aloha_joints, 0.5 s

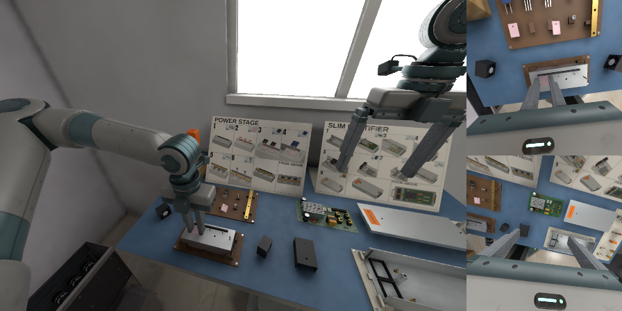R joints 133 49 -101 112 -56 100 -117, 473 -262 273, 0 0 -100, 0 -100 0, 128. L joints 110 42 -101 138 102 -81 89, 405 163 54, 0 -1 -100, -10 -100 1, 24. Torso joints 584. Base. Camera 143 12 482, 84 13 -53, 15 -99 0
[1.917, 0.727, -1.755, 2.411, 1.776, -1.408, 1.548, 0.19, 2.327, 0.855, -1.760, 1.950, -0.972, 1.750, -2.039, 1.00, 0.584, 0.000, 0.000, 0.000]

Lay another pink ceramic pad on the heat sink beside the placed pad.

[1.951, 0.744, -1.724, 2.314, 1.845, -1.459, 1.437, 0.19, 2.327, 0.855, -1.760, 1.949, -0.972, 1.750, -2.039, 1.00, 0.584, 0.000, 0.000, 0.000]
